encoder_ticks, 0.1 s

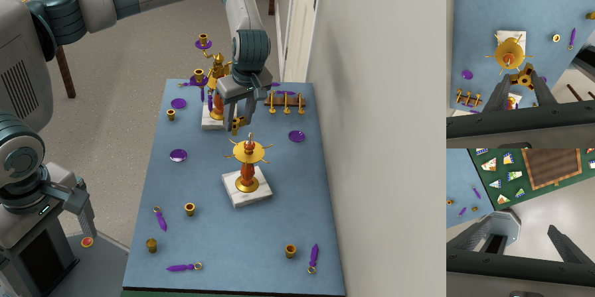R joints 110 47 -88 122 -69 97 -103, 478 -211 1180, 0 0 -100, 0 -100 0, 128. L joints 94 64 -96 117 95 -96 22, 480 381 1019, -15 8 -99, -53 -85 1, 46. Torso joints 764. Base. Camera 893 -414 1821, -35 61 -71, 87 50 0
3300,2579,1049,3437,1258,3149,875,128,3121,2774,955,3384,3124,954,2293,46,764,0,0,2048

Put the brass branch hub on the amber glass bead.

3300,2580,1049,3437,1259,3149,875,128,3119,2753,960,3314,3100,945,2152,37,764,0,0,2048
